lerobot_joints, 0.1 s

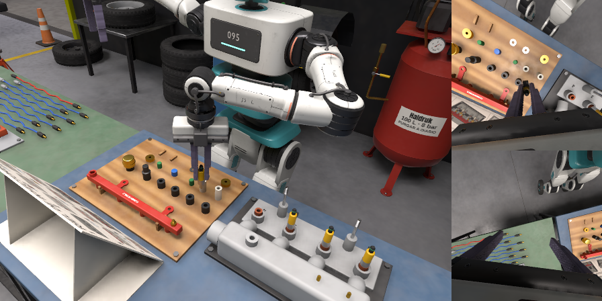R joints 163 75 -134 98 -70 115 -145, 350 -460 307, 0 0 -100, 26 97 0, 128. L joints 85 41 -81 102 88 -96 106, 461 177 102, 0 0 -100, -71 71 0, 17. Torso joints 391. Base. Camera 897 636 651, -61 -53 -60, -67 74 4
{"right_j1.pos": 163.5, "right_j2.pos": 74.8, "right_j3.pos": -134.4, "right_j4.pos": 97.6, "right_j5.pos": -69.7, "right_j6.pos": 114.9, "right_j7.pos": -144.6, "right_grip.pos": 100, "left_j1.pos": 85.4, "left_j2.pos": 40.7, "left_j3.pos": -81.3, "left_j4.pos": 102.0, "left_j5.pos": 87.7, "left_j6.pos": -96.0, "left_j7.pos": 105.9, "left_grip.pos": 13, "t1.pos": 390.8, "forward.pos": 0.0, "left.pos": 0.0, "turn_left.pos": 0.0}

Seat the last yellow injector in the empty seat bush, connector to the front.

{"right_j1.pos": 163.5, "right_j2.pos": 74.8, "right_j3.pos": -134.3, "right_j4.pos": 97.6, "right_j5.pos": -69.7, "right_j6.pos": 115.0, "right_j7.pos": -144.6, "right_grip.pos": 100, "left_j1.pos": 85.2, "left_j2.pos": 47.7, "left_j3.pos": -80.3, "left_j4.pos": 105.9, "left_j5.pos": 88.5, "left_j6.pos": -96.9, "left_j7.pos": 93.4, "left_grip.pos": 0, "t1.pos": 390.8, "forward.pos": 0.0, "left.pos": 0.0, "turn_left.pos": 0.0}
